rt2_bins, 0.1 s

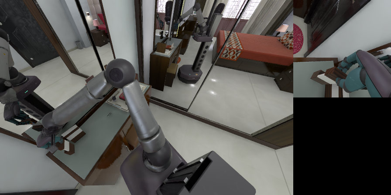R 440 393 200, 17 -4 -99, 22 97 0, 13, tips 14 31 124, 24 59 126, 6 60 125, -10 43 56, -22 42 51. Base. Head -38 48. Camera 4 107 775, 53 -41 -75, -61 -79 0

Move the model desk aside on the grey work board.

0 122 122 128 128 129 143 255 128 128 128 128 128 128 128 128 128 128 128 128 128 128 128 128 128 128 128 128
